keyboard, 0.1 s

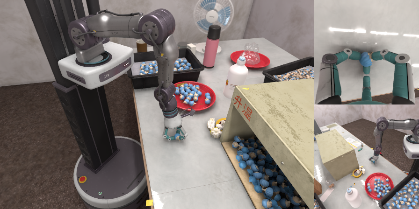R 83 637 549, 25 96 -13, -24 -7 -97, 23, tips 0 -19 111, 15 9 111, -15 9 111. Camera 646, 0 64 77, 100 1 0

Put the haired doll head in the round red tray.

> r5 l1 x4
